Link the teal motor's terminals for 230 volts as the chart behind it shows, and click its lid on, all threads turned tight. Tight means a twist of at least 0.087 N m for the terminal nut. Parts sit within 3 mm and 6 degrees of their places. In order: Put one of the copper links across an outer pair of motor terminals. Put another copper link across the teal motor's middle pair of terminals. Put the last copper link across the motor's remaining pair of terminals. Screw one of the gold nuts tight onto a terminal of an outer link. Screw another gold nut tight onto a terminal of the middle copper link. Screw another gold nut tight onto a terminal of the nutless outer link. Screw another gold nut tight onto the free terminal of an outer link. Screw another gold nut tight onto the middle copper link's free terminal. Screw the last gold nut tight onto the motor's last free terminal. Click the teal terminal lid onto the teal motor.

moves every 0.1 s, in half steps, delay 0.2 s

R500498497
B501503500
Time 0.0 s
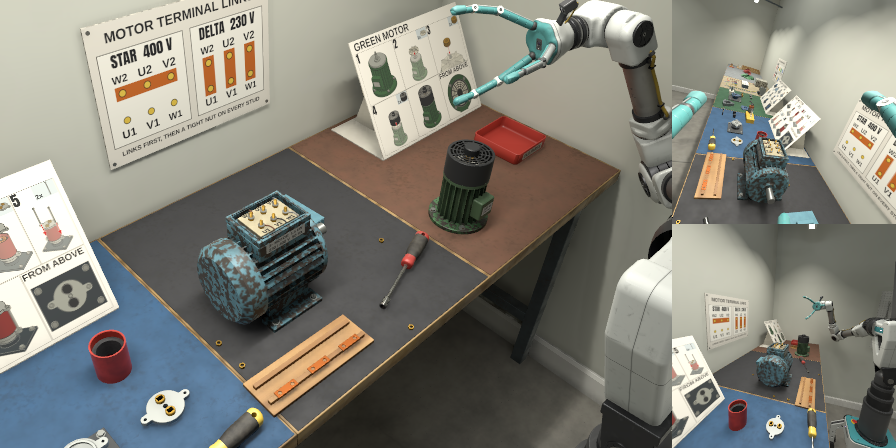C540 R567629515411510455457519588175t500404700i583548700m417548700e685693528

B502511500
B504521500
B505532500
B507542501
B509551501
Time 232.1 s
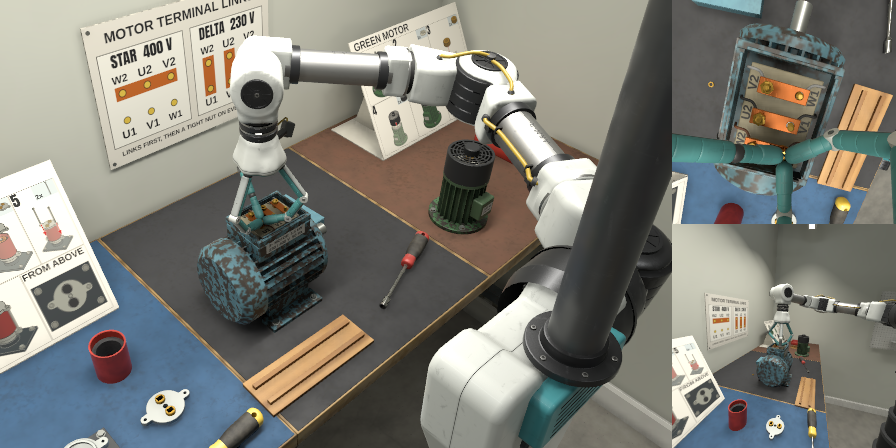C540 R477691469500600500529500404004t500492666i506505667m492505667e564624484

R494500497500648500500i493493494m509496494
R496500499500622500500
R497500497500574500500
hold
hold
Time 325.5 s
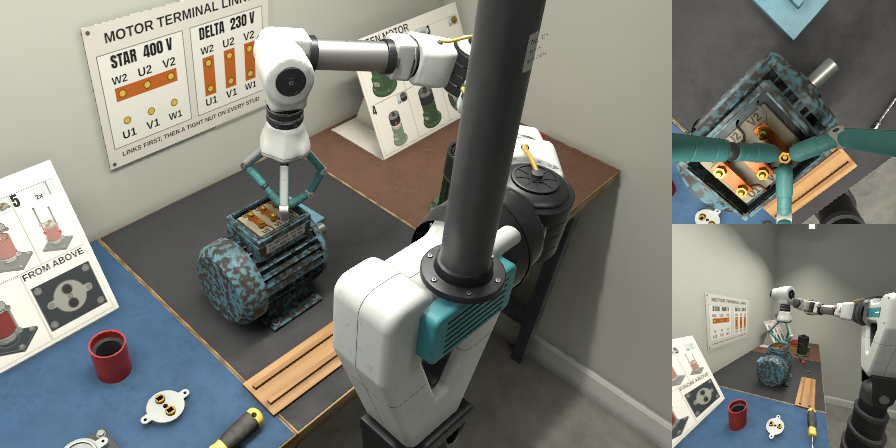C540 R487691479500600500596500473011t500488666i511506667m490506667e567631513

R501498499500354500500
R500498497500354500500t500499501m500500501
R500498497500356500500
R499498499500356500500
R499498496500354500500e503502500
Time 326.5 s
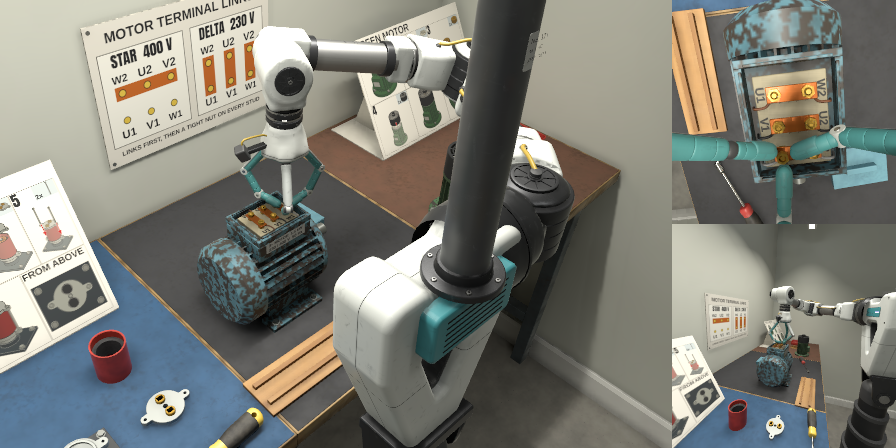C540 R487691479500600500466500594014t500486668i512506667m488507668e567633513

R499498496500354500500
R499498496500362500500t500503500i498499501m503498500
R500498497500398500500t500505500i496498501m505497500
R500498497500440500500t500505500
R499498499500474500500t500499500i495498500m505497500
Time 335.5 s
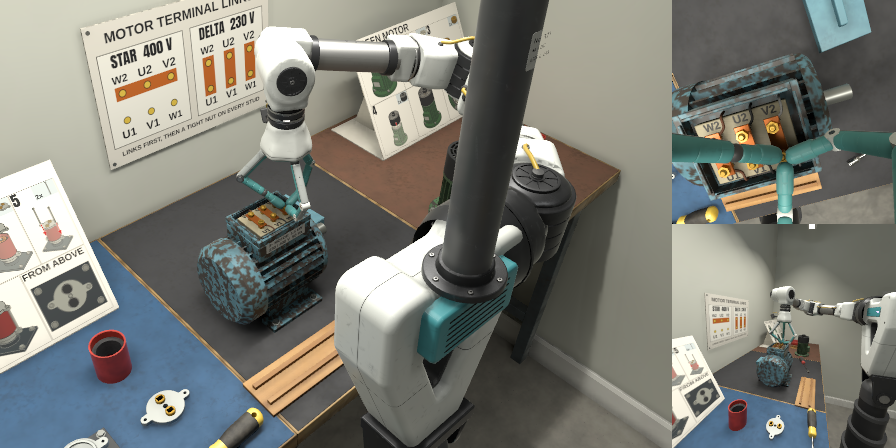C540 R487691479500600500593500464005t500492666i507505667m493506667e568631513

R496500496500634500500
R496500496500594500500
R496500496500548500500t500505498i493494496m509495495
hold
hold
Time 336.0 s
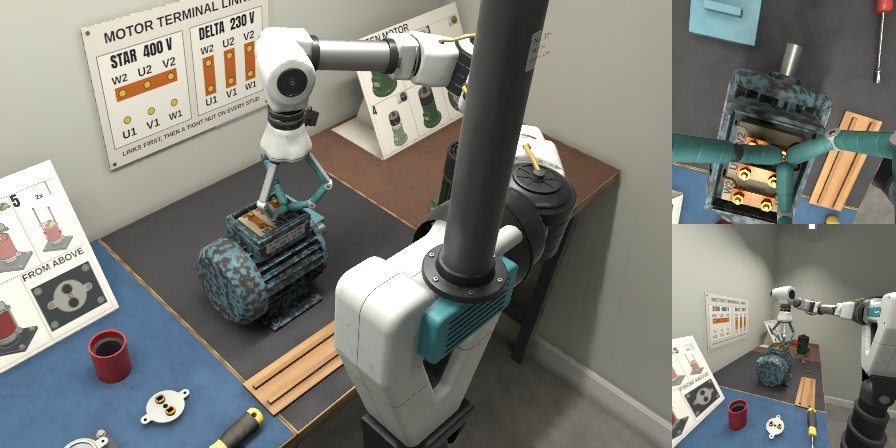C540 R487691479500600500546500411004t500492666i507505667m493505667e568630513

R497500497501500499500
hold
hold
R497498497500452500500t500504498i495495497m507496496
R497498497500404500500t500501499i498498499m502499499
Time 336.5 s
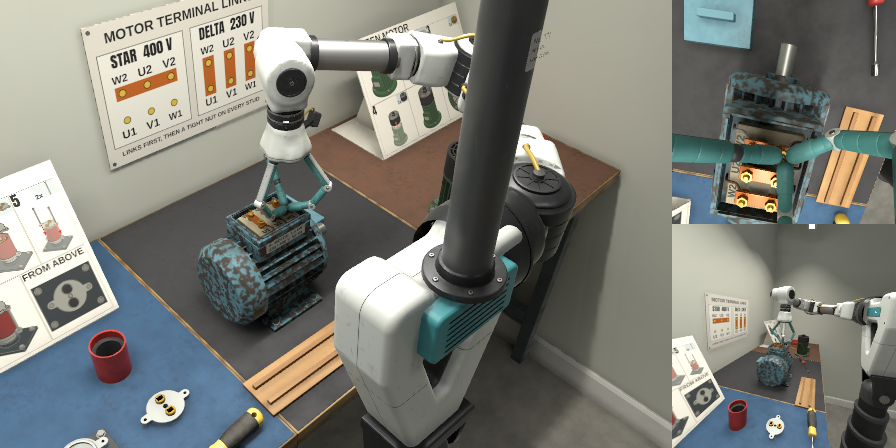C540 R487691479500600500544500410005t500492666i507505667m493505667e567630513

R497498497500370500500t500499500i501500500m500501500
R499498499500360500500t500498500i501500500m498501500
R499498499500358500500t500497500i502501500m497502500e508502500
R499498499500358500500t500497500i502501499m497502500
R499496499500360500500t500499500i502501500
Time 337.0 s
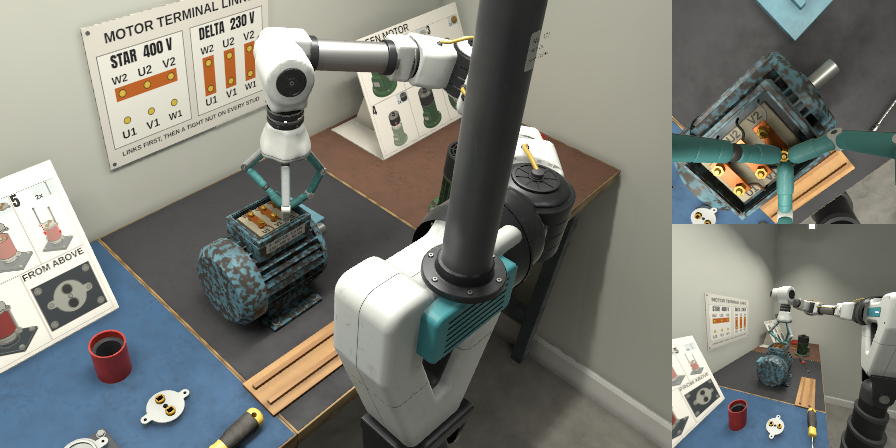C540 R487691479500600500599500486009t500489665i509507667m491506667e567631513

R500498497500360500500t500499501i502500500m498501500
R500498497500360500500t500499501
R500498497500360500500t500498501m499500500
R499498499500360500500t500499501i501500500m499499500e506500500
R499498499501360499500t500499501
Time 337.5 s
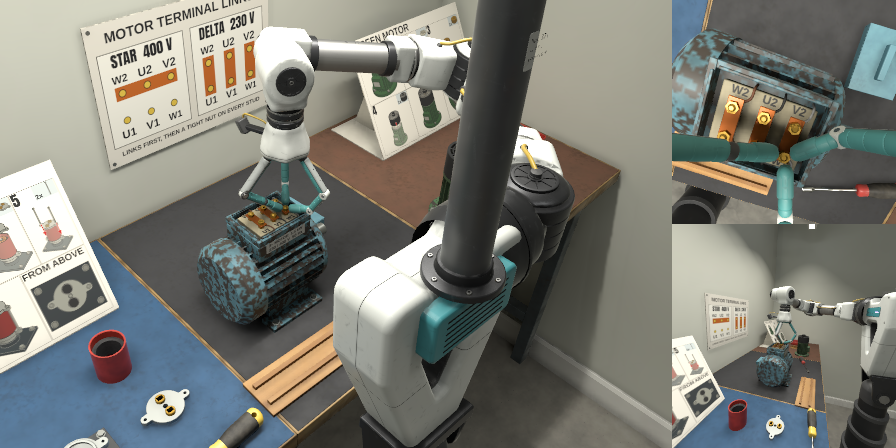C540 R487691479500600500569500572013t500487666i511507667m489508667e567632513

R499498499500360500500
R499496496500360500500i501500501
R499498496500360500500
R499498496500360500500
R499498496500360500500e506504500
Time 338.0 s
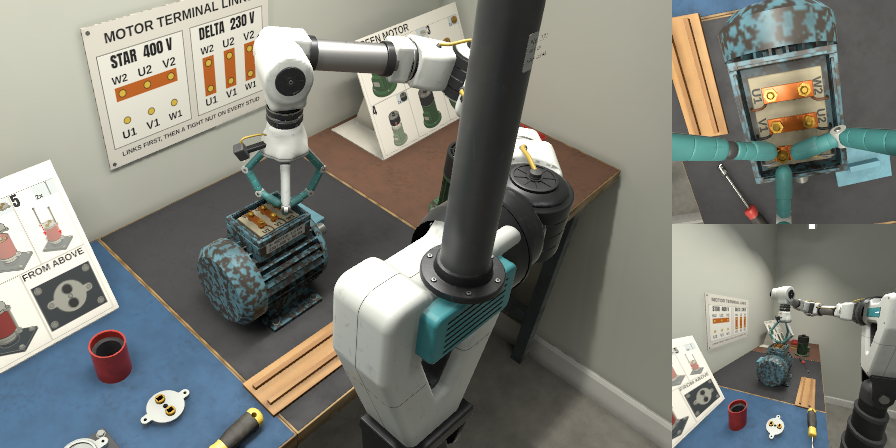C540 R487690480500600500471500596014t500486667i512507668m488507667e567633513

R500498497500360500500
R500498497500360500500
R500500497501366499500t500503500i497499500m502499500
R499500496501400499500t500505500i495497500m504498500
R499500496501442499500t500505500
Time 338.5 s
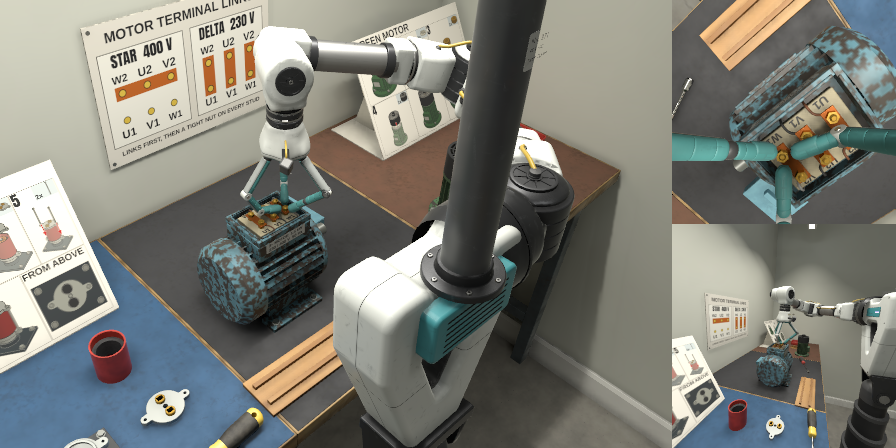C540 R487691479500600500403500523013t500487667i511507668m488506667e567634513

R499500496500476500500t500499500i496497500m504498500
R499500499500492500500i500499500m504498501
R499500499t500501499i499499499m501500500
Rt500506498i496498498m503498498
Rt500507497i495498497m503498497
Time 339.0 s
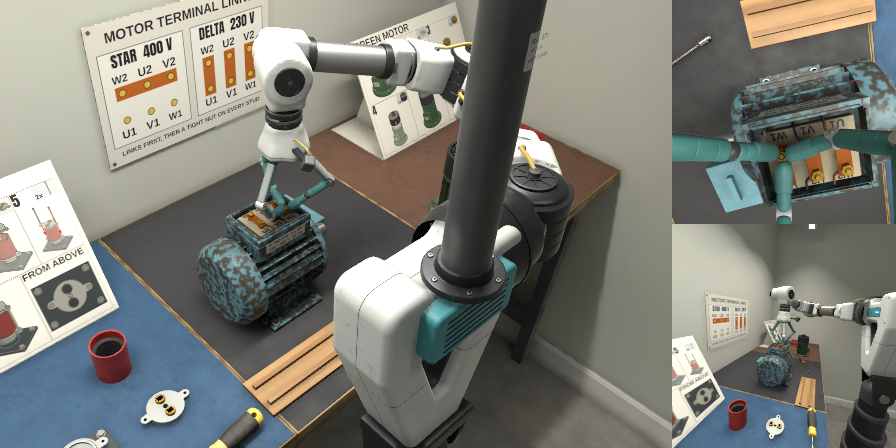C540 R486691479500600500400500497006t500488667i508504668m493504668e566634513

R500500497500508500500t500504498i495497497
R500500497500548500500t500504498i494497496m505497496e508494500
R500500497500592500500i494496496
R500500497500626500500t500505498i493495496m506496496
R500500497500638500500t500505498m507496496
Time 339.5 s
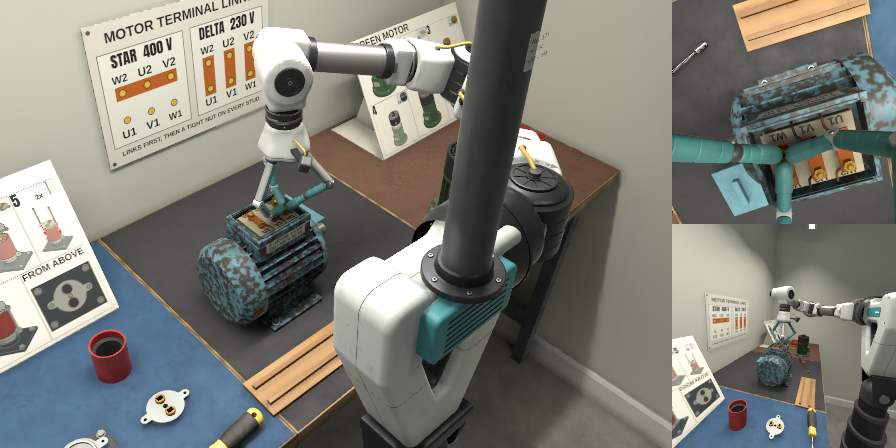C540 R487691479500600500402500520004t500491666i507505667m492504667e567633513

R500500497500642500500t500506498i493494496m509496495
R500500497500642500500e508496500
R500500497501642501500
R501500496501642501500
R501500496500642500500
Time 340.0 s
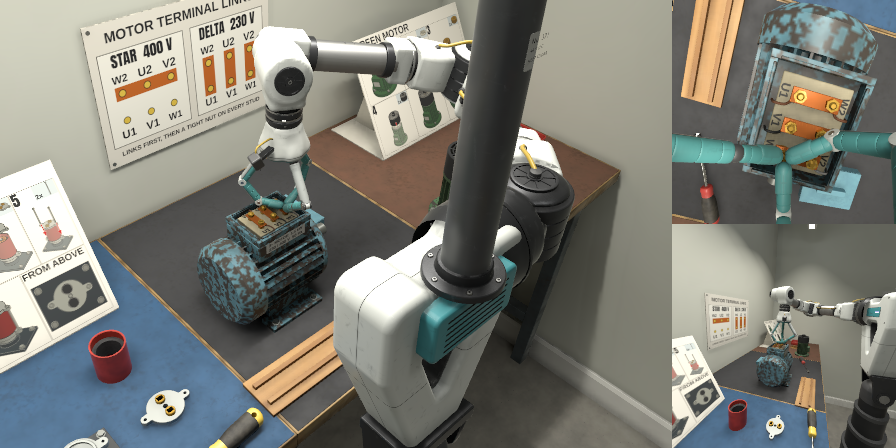C540 R487691480500600500469500595004t500492666i506505667m492504667e567633513

R501500496500644500500
R500500494500644500500e508496500
R500500494501642499500
R500500494501642499500
R499500493500642500500
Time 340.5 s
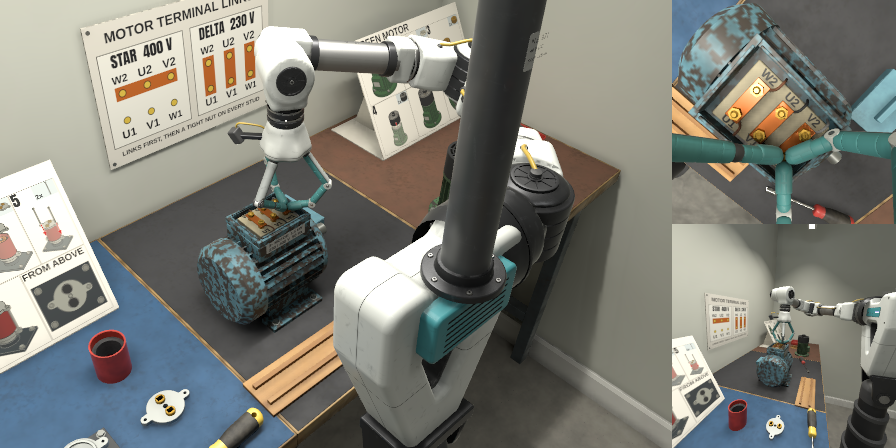C540 R487691480500600500569500573004t500492666i506505667m492505667e568632513

R497500494501642501500
R497500494501642501500e506496500
R497500494500642500500
R497500494500642500500
R496500496500642500500t500505497i493492495m510496494
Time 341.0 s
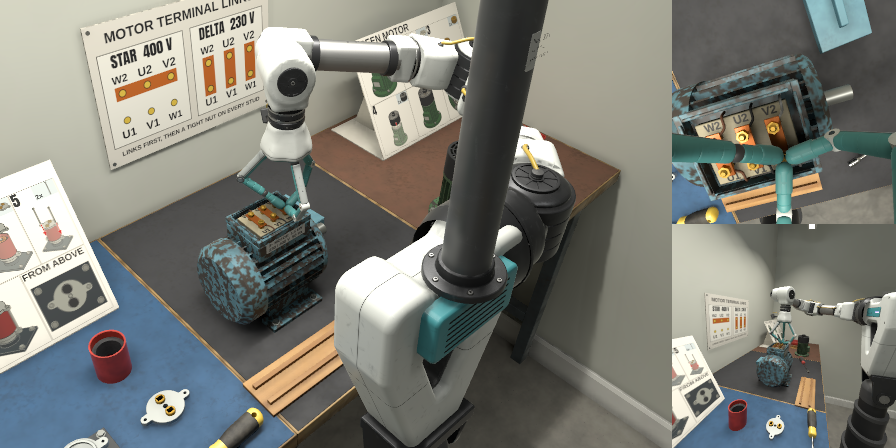C540 R487691479500600500597500475004t500493666i506505667m492505667e568631513

R496500496500634500500e501496499
R496500496500594500500
R496500496500550500500
hold
hold
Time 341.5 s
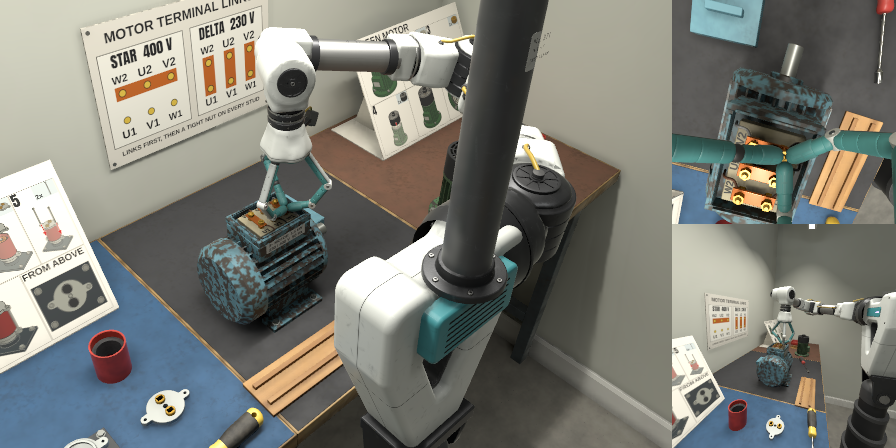C540 R487691479500600500547500411004t500492666i507505667m493505667e568630513

hold
R497498497500452500500t500504497i495494496m507498496
R497496497500404500500t500501499i498498499m502499499
R497496497501370499500t500499500i500500501m499500500
R499496499501362499500t500498500i501500500m498501500e503504500
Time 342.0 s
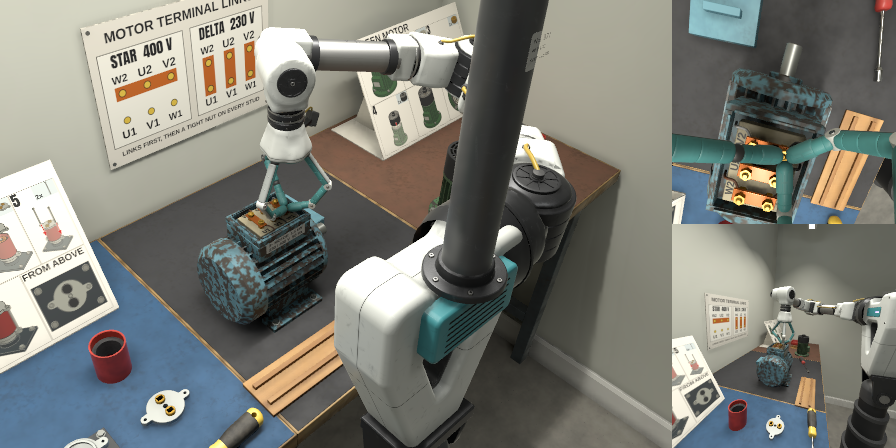C540 R487691479500600500564500423004t500492666i507505667m493505667e568631513

R499498499501358499500t500497501i502501500m498501500
R499498499499358499500t500497500i502501499m497502500
R500498497499360499500i503501500e508502500
R500498497500360500500t500498500m498501500
R500496497500360500500t500498501
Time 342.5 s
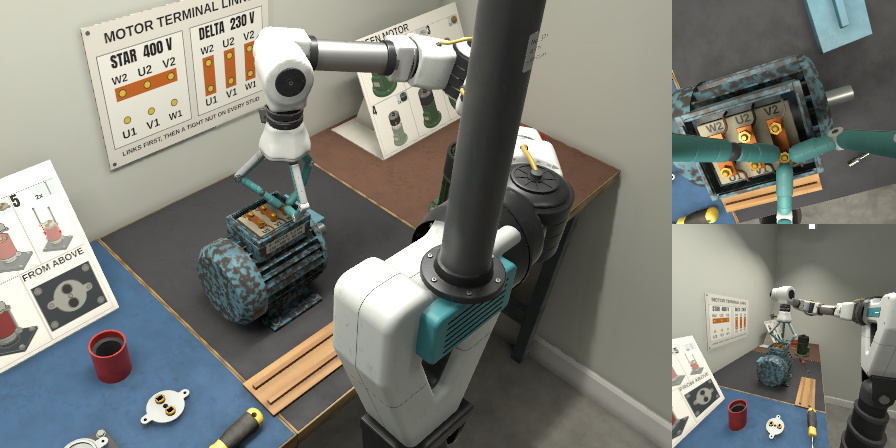C540 R487691479500600500599500517011t500489666i510507667m490507667e567632513

R500498497500360500500i501500500m499500500
R499498499500360500500t500499501
R499498499500360500500
R500498497500360500500e506502500
R499498496500360500500
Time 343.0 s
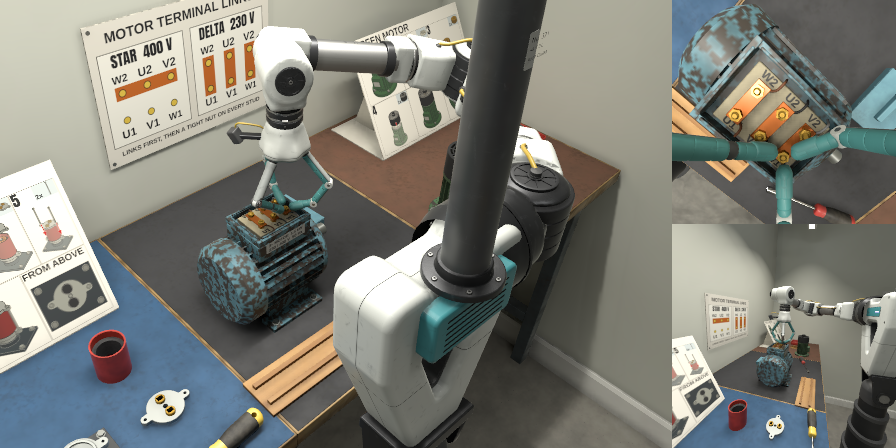C540 R487691480500600500534500594014t500487667i512507668m488507667e567633513

R499498496500360500500
R499498496500360500500
R500498497500360500500
R500498497500360500500e506504500
R500500497500360500500
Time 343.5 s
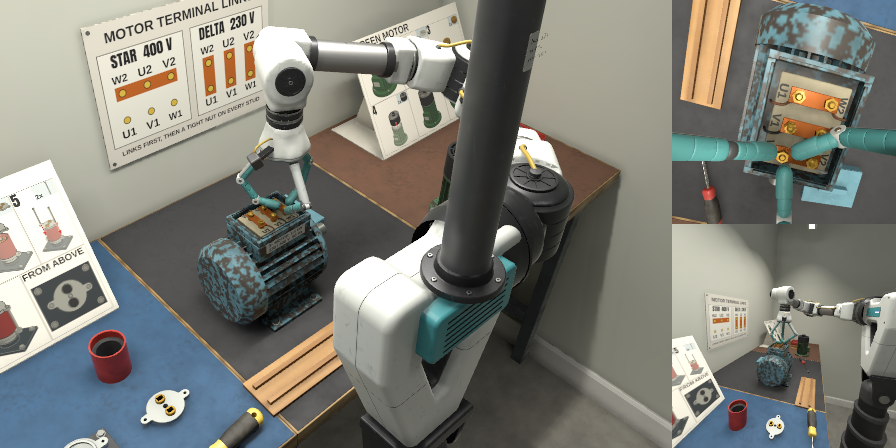C540 R487691479500600500435500576014t500487667i512507668m488507667e567633513

R499500496501366499500t500503500i498498500m502499500
R499500496501400499500t500505500i496497500m504498500
R499500496501440499500t500505500m504498500
Rt500499500i496497500m504497500
R499500499500492500500i496497500m504497500
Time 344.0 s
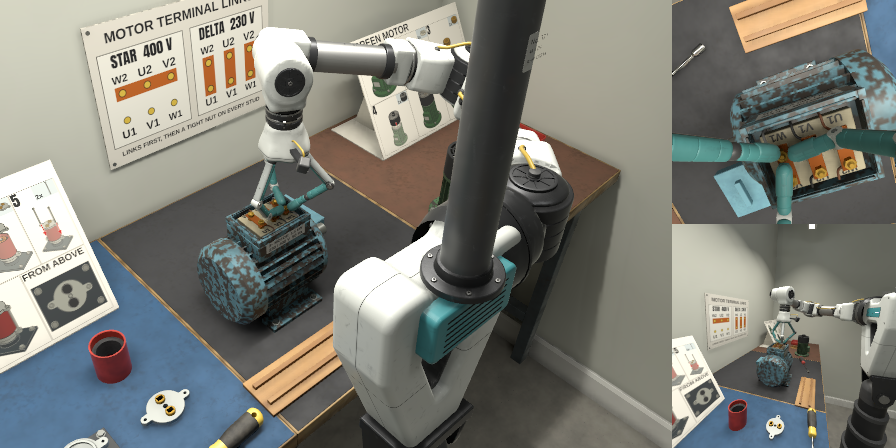C540 R487691479500600500400500500006t500490667i508505667m492505667e567634513

Rt500502499i498499499m501499499
Rt500507497i496498497m504499497
Rm504499497
R500500497500510500500t500504499i495497497m505497497
R500500497500548500500t500504498i494496496e508496500
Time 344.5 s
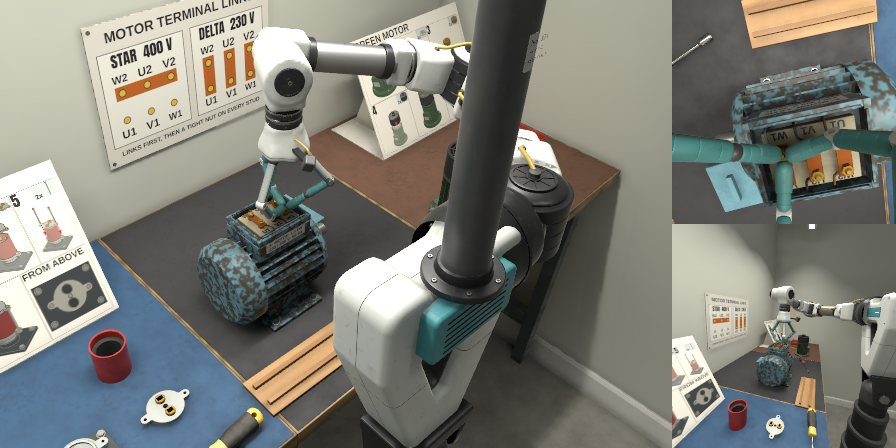C540 R487691479500600500400500496005t500491666i508505667m492505667e566634513

R500500497500592500500t500505498m506496496
R500500497500626500500i493495495m507496495
R500500497500638500500t500506497i492495495m508495495
R500500497500642500500
R500500497500642500500e508496500
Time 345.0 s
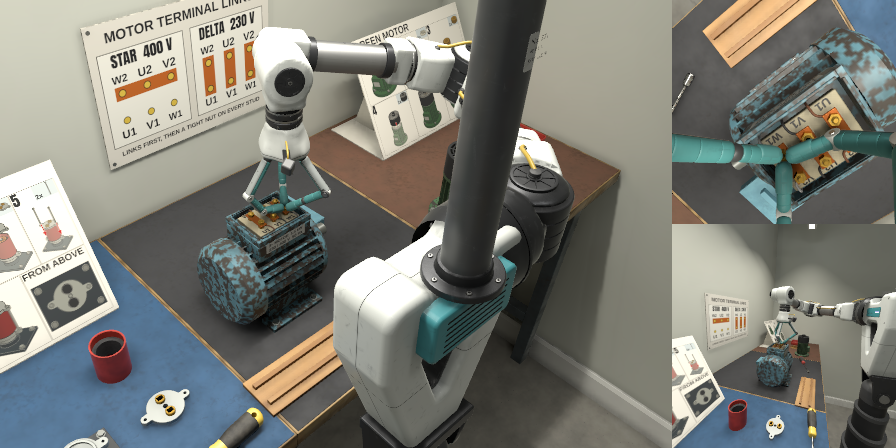C540 R487691479500600500418500557004t500492666i507505667m492504667e567634513

R500500497500644500500
R501500496501644501500
R501500496501642501500
R501500496500642500500i494493496m509497495
R500500494500640500500e508496500
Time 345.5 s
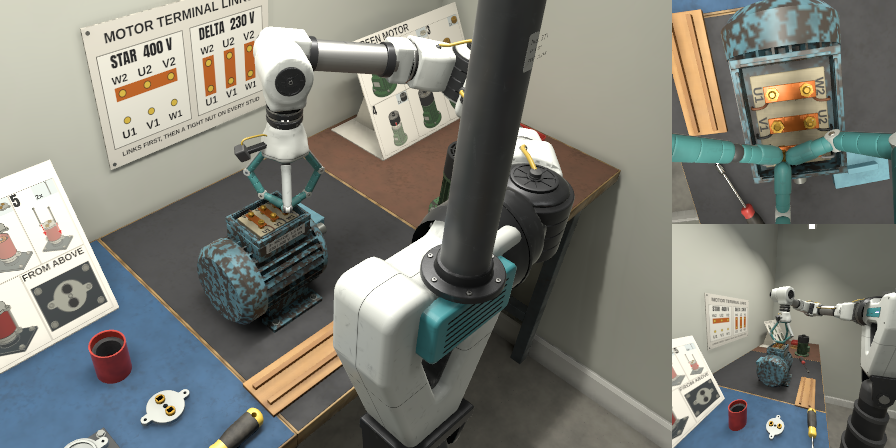C540 R487691480500600500510500600004t500492666i506505667m492504667e567633513

R500500494500640500500
R499500493501640499500m510497494
R499500493501642499500
R497500494501642499500
R497500494501640501500e508494500
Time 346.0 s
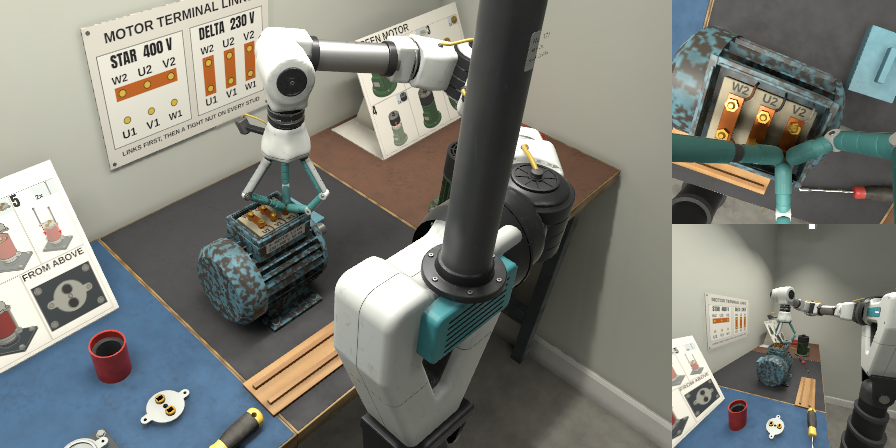C540 R487691480500600500592500540004t500492666i506506667m492504667e567632513

R497500494501640501500
R496500496500640500500
R496500496500640500500
R496500496500640500500
R496500496500642500500e506494500
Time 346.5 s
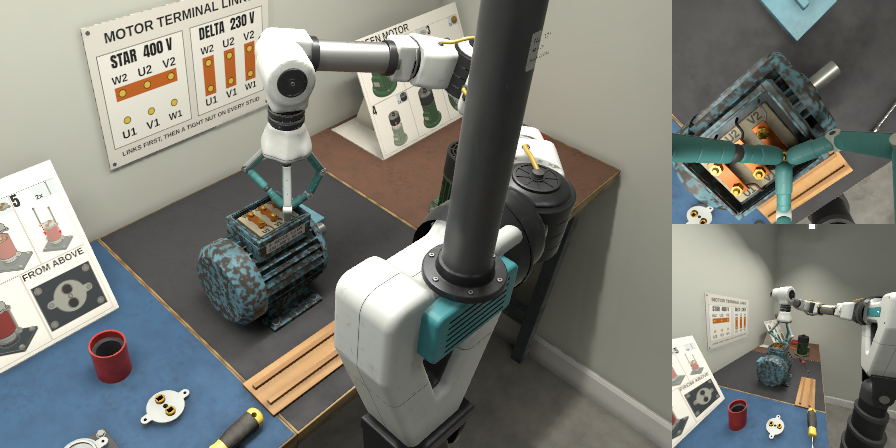C540 R487691479500600500580500440004t500492666i507506667m492504667e568631513

R496500496500634500500
R497500497500594500500
R497500497500548500500i494492495m509497495
hold
hold
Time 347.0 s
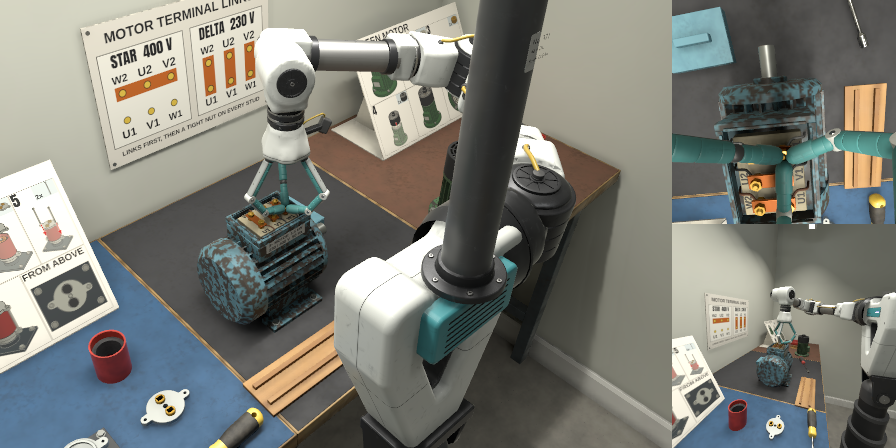C540 R487691479500600500510500400004t500492666i507505667m493504667e568630513

hold
R500498497500500500500
hold
hold
hold
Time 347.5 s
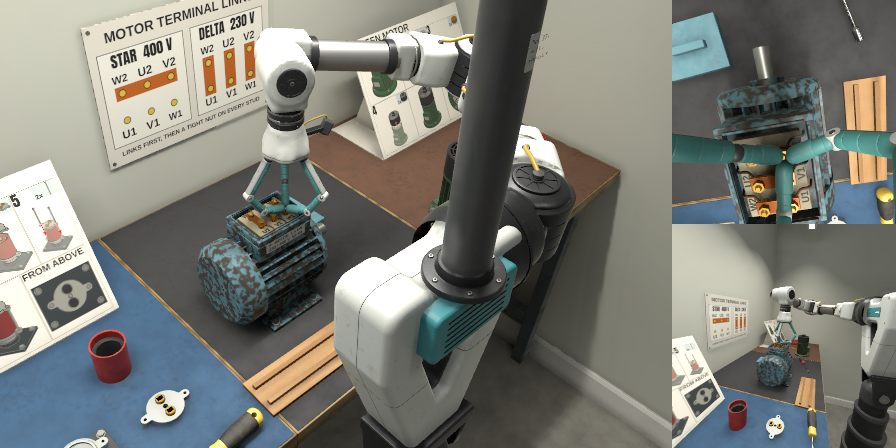C540 R487691479500600500508500400004t500492666i507505667m493504667e568630513

Rt500505498i494494496m508498496
Rt500502499i497497499m503499499
Rt500499500i500501500m499500500
Ri501501500
Rt500498500i502501500m498501500
Rt500497500i503501500m497502500
Rt500496500i504502500m496502500
Rm497502500
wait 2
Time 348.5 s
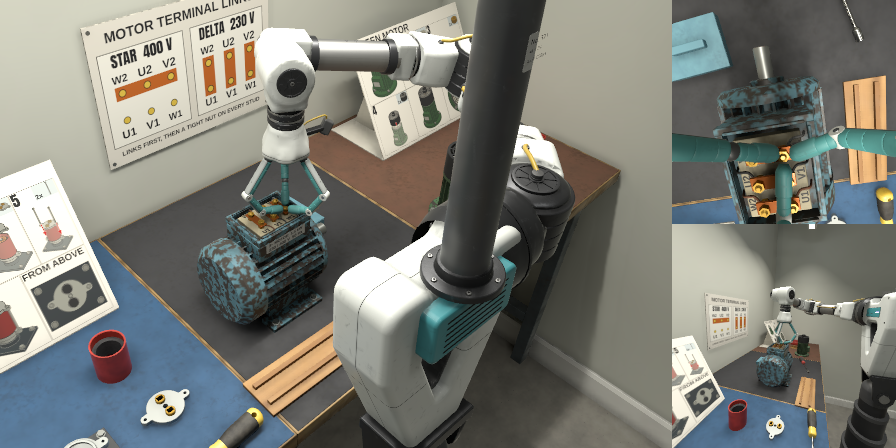C540 R487691479500600500508500400013t500487666i512507667m489506667e568630513

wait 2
R499496496501454499500t500499501i500499500m500500501
R497496497501408499500
R497496497501374499500
R500498497500364500500m500501501
R501498499500362500500t500500501
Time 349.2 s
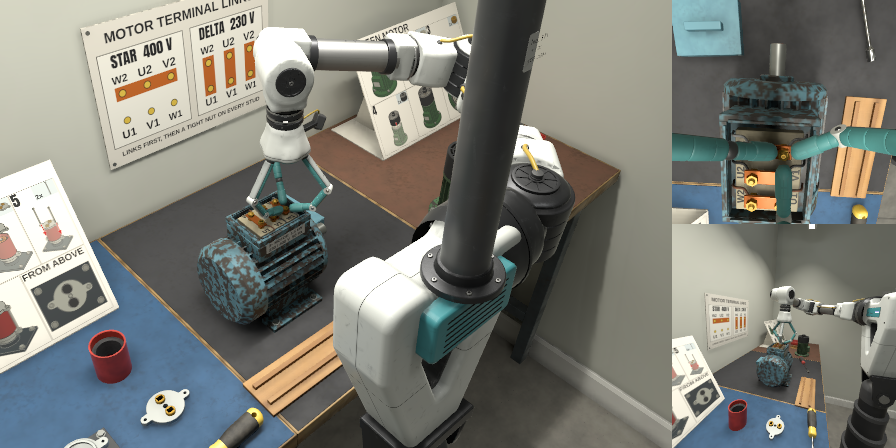C540 R487691479500600500549500413014t500486667i512507667m488506667e567631513

R501498499500362500500e508502500
R501498499500362500500
R500496497500362500500
R500498497500362500500
R500498497500362500500
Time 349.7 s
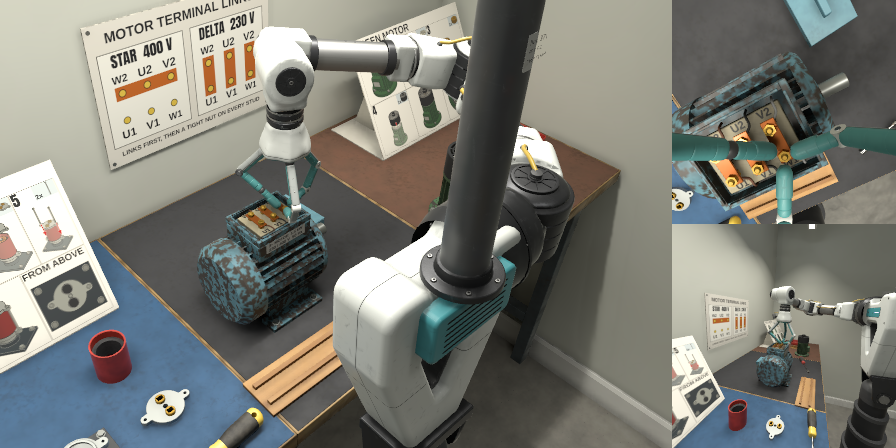C540 R487691479500600500600500498015t500486668i512507667m488507668e568632513

R499498499500362500500e506502500
R499498499500362500500
R499498499500362500500
R500498497500362500500
R499498496500362500500
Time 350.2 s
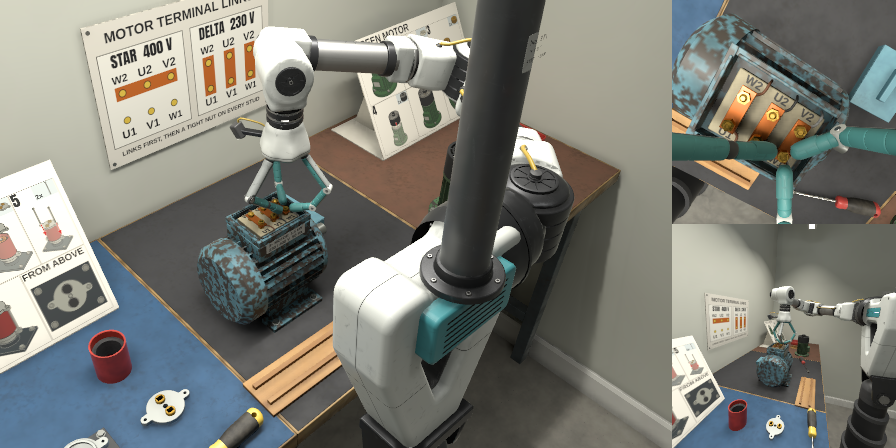C540 R487691480500600500553500585015t500486668i512507667m488507668e567632513

R499498496500362500500e506502500
R499498496500362500500
R499498499500362500500
R500500497500364500500
R499502499500370500500t500503500i498499501m502498500
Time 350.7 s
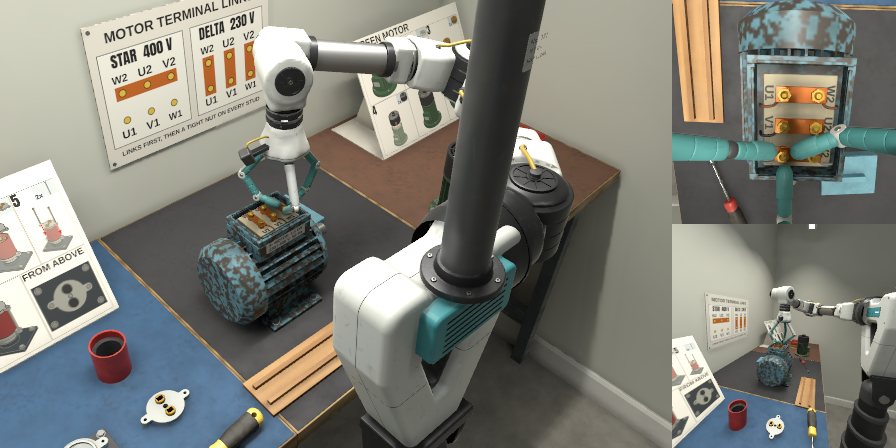C540 R487691479500600500453500588015t500486668i512506667m488507668e567633513

R499502496500402500500t500505500i496498501m504497500
R499500496500442500500t500505500i496498500m504497500
R500498497500474500500t500500499i495498500m505497500
Rt500499499i495497499m501500499
Ri499499500m500500499
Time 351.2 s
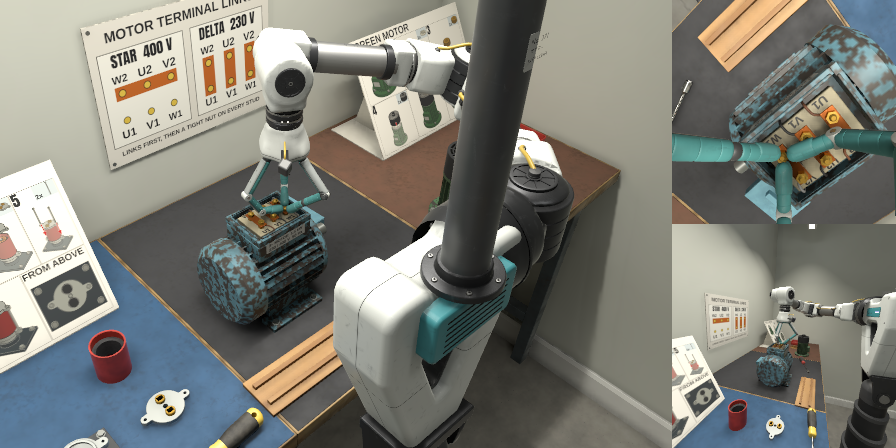C540 R487691479500600500409500541006t500490668i508504668m492505668e567634513

Rt500506498i495498497m505497497
Ri496498497
R500500497501508499500
R500500497501546499500t500503498i495497497m506497497e503494500
R500500497500590500500t500504498i494497496m506496496
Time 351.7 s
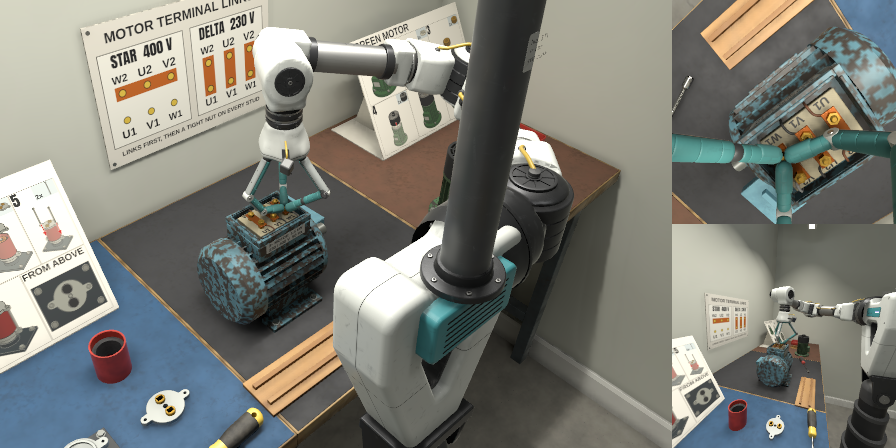C540 R487691479500600500409500541004t500492666i507504667m493505667e567634513

R500500497501622501500i494496496m507496496
R500500497501634501500t500505497i493496495m508495495
R501500496501638501500t500506497i492495495m509495495
R501500496500638500500e508498500
R501500496500638500500t500507496i491494494m510494494
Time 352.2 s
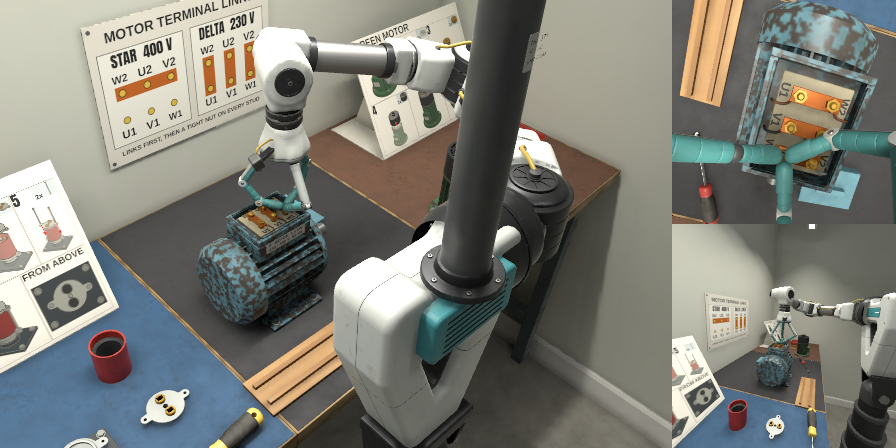C540 R487691480500600500468500595004t500492666i507504667m492505667e567634513

R500500494500630500500i490494494m511493493
R500500494501592501500
R500500494500548500500t500509495i489494493m513492492
Ri488493493
Rt500510494i487493492m514491491
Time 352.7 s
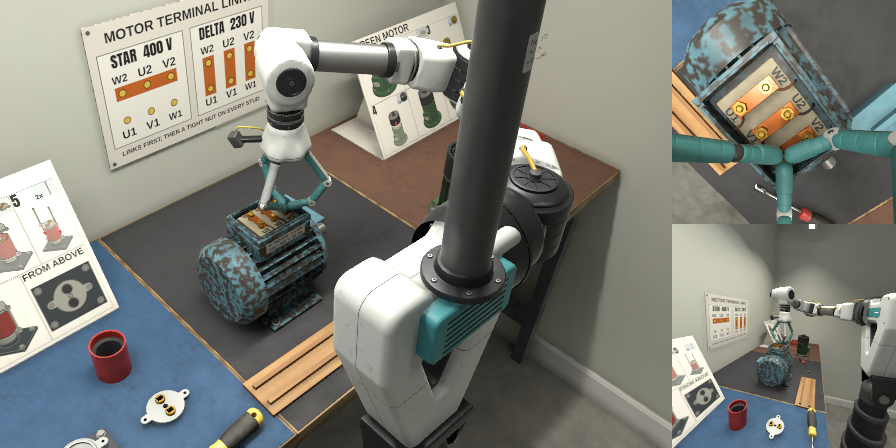C540 R487691480500600500545500589004t500492666i507504667m493505667e567633513

hold
R499500496500504500500t500511493i486492491m515490489
R499500496500524500500
R499500496500546500500t500512492i484491490m517489488
R499500496501562501500
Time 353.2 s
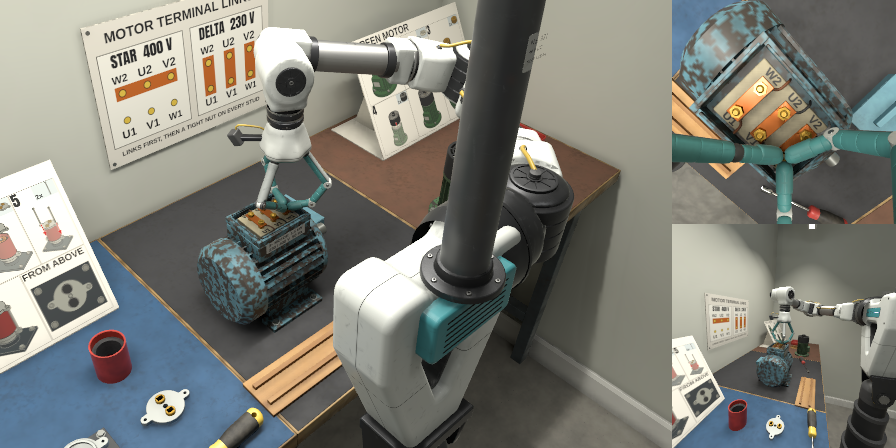C540 R487691480500600500550500586004t500492666i507504667m492505667e567633513

R497500494503568500500t500513492i483491489m518489487e506492500
R497500494501570499500
R497500494500568500500t500514491i482490488m520488486
R499500496500554500500i481489487m520487485
R499500496500538500500
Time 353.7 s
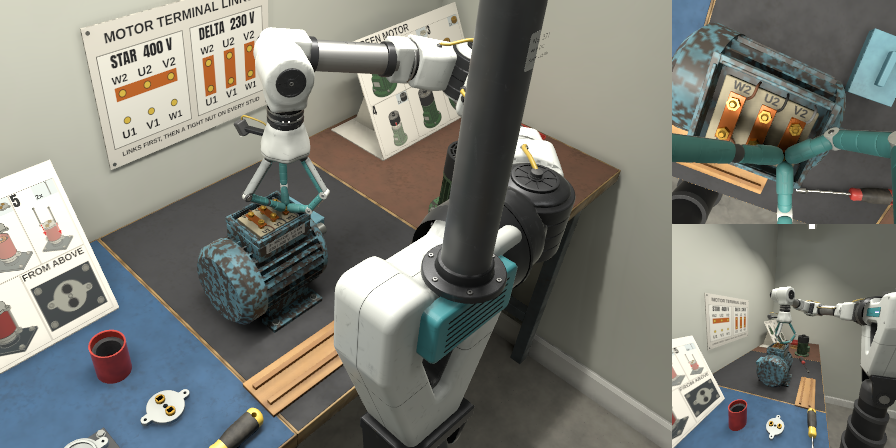C540 R487691480500600500587500549004t500493666i507504667m492505667e567632513

R497500494500526500500
R497500494500522500500
R497498494501522501500
R497498494500522500500
R497498494501522499500
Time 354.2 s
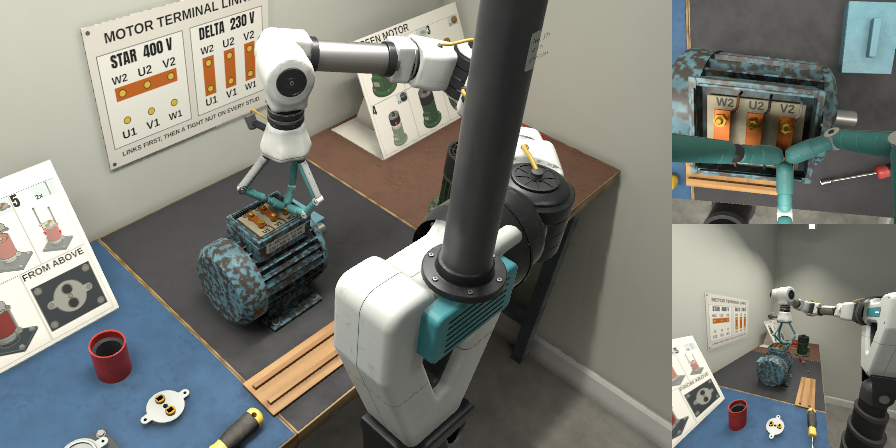C540 R487691480500600500595500532004t500492666i507504667m493505667e568632513

R497500494501522499500
R497500494501520501500
R497498494501520501500
R497498494500516500500
R497500494500512500500
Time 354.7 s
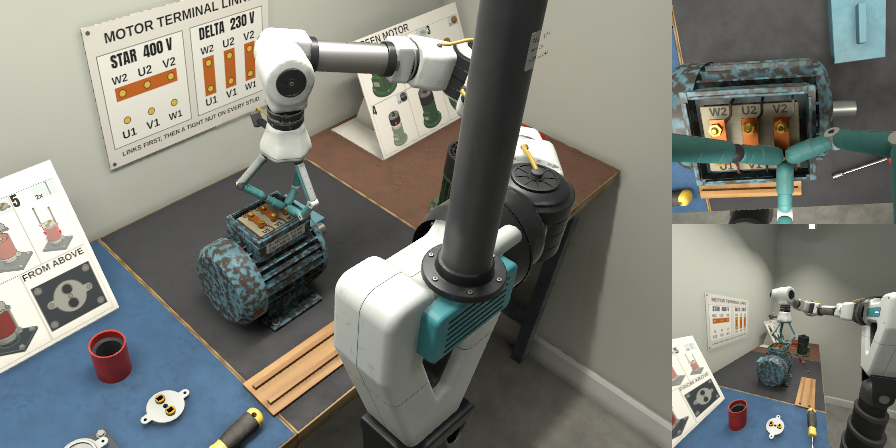C540 R487691480500600500599500516004t500492666i507504667m493505667e568632513

R497500494500510500500
R497498494500508500500
R497498494501508499500
R497498494501508499500
R497500494501508501500
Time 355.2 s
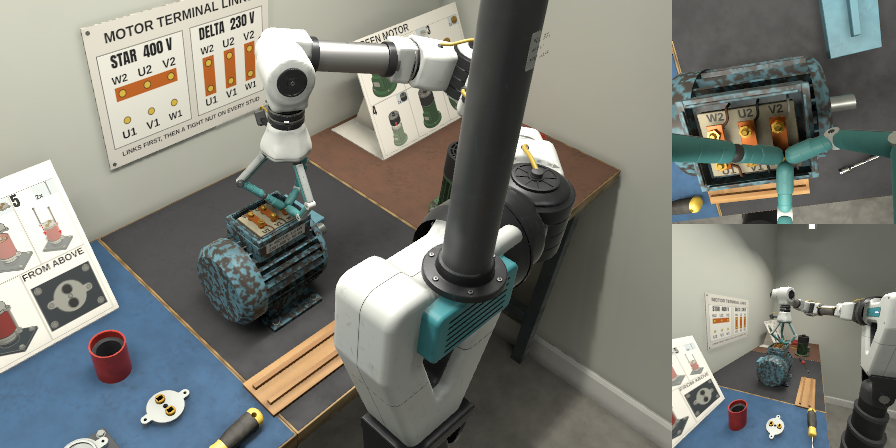C540 R487691479500600500600500510004t500492666i507504667m493505667e567632513

R497500494501508501500t500515490i480490487m520486484
R497498494500508500500
hold
R497498494500506500500
R497498494501508501500
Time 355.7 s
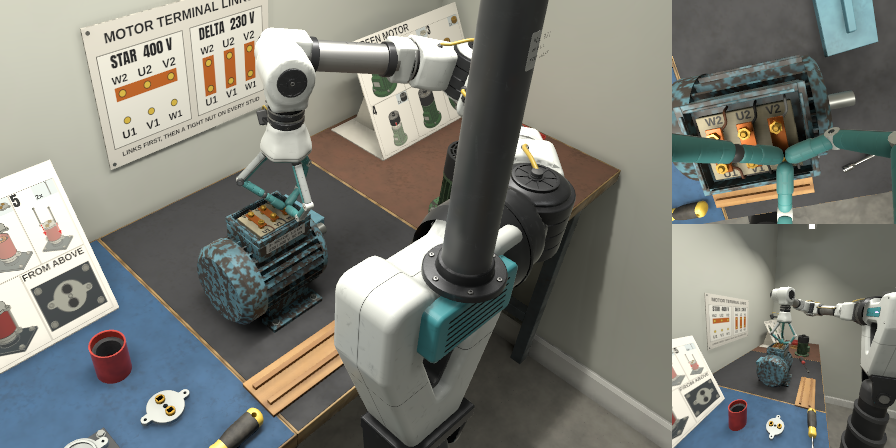C540 R487691479500600500600500504004t500493666i507504667m493505667e567632513

R497498494501508501500
R497498494500508500500
R499498496500500500500
hold
hold
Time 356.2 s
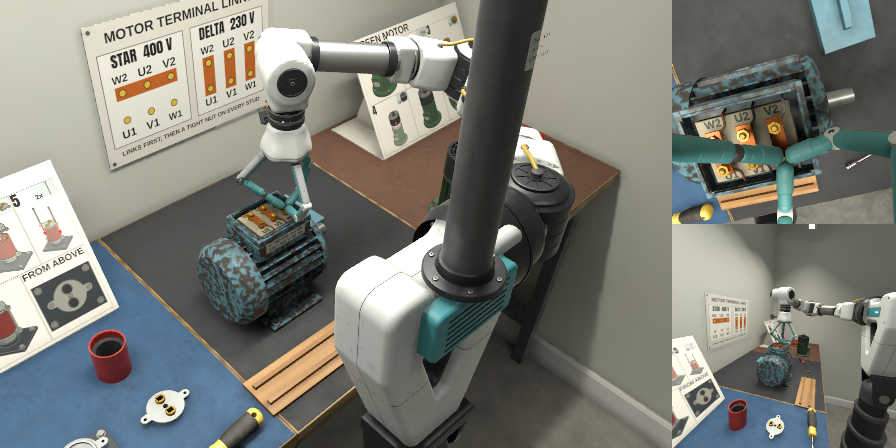C540 R487691479500600500600500500004t500492666i507504667m493505667e568632513

hold
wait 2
R499498496500508500500
R497498494501514499500
R497498494501514499500
Ri480491488
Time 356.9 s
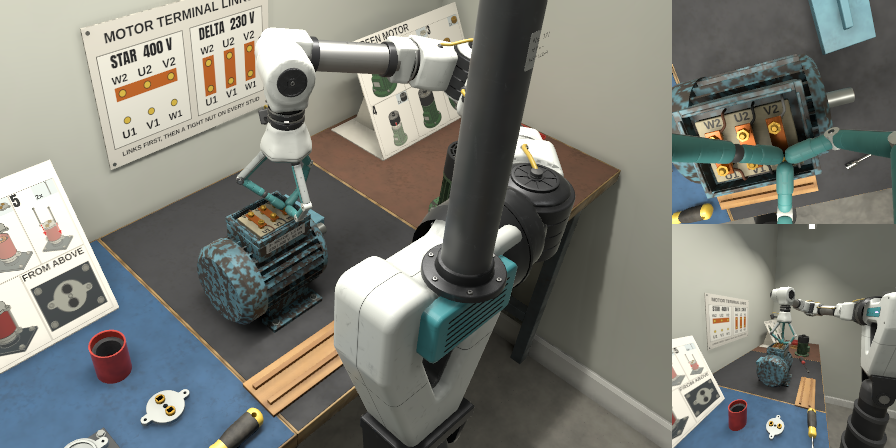C540 R487691479500600500600500498004t500492666i507504667m493505667e568632513

hold
hold
R500498497500500500500
hold
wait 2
Rt500512492i482493490m518487486
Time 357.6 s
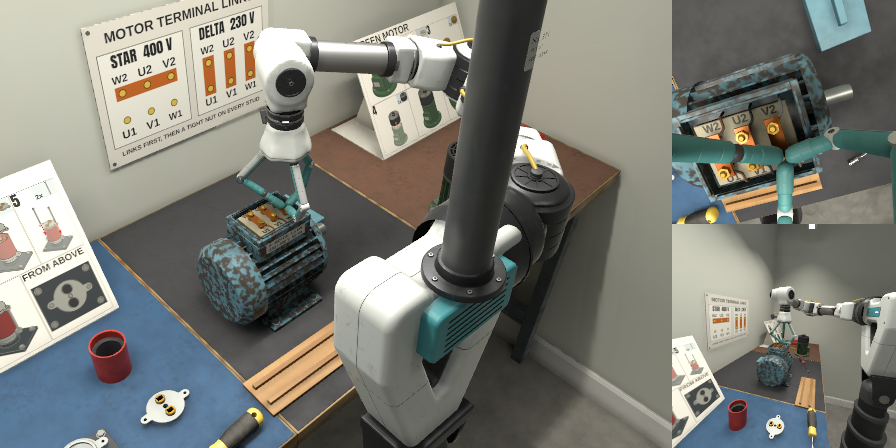C540 R487691479501600500600499495004t500492666i507504667m493505667e567632513

Rt500505497i492497496m508494495
Rt500499500i500500501m500500501
Ri501501500m499501500
Rt500498500i502501500m498501500
Rt500497500i502502500m497502500
Rt500495500i504503500m496503500
Rt500495501i505503500m496502500
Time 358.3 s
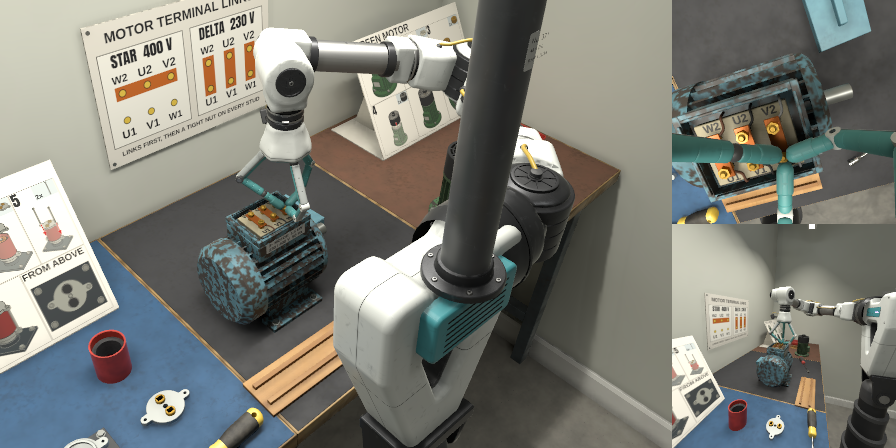C540 R487691479501600500600499495008t500490666i509505667m491506667e567632513

Rm497501500
Rt500498501m498500500
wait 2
R499484496501502501500t500495500i504502500m496502500
R497468500501498501500t500491500i507504500m492504500
R499450518501486501500
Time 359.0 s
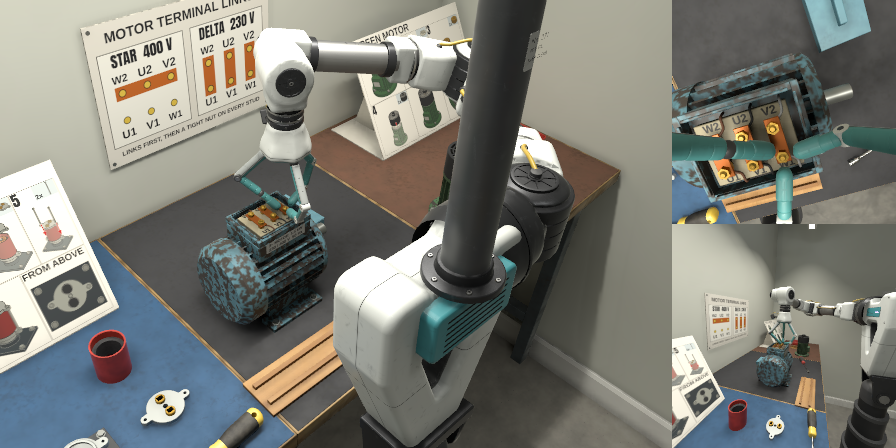C540 R487691479501600500600499495019t500484667i514508667m486508668e568632513

R500444545500468500500
R503466588500450500500
R505496620500434500500
R506530636500430500500
R508554634501430499500
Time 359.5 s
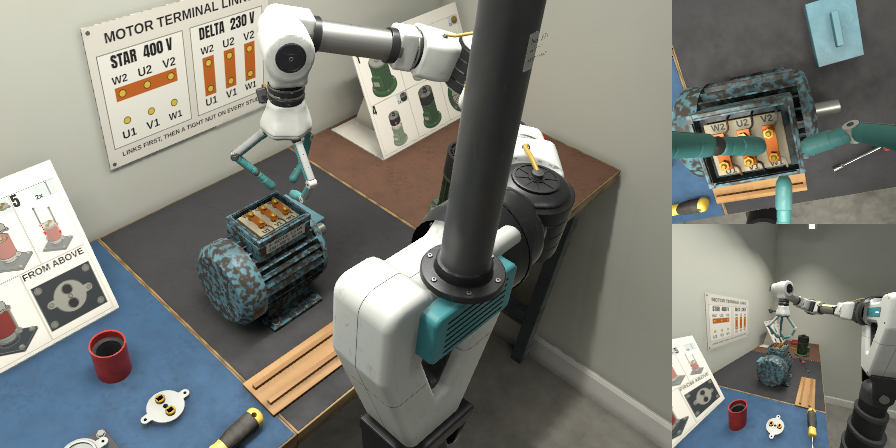C540 R487683489500600500599500515036t500476667i521512667m479512668e571630513

R508576626501434499500
R505590615503438500500
R505606600501446501500
R505616586501454501500
R504622566501468501500e503540497
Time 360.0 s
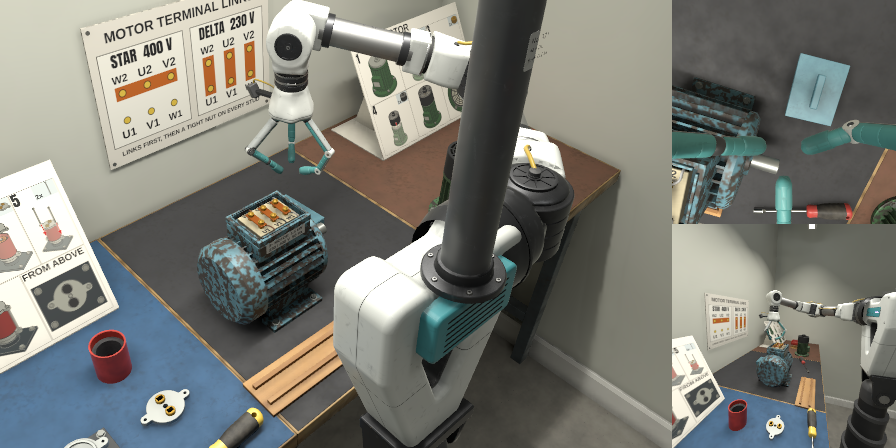C540 R488697518500600499579500561036t500476667i521512667m479512668e576637512

R503620545503480500500
R501598524
R500570508
R499536501501498501500
hold
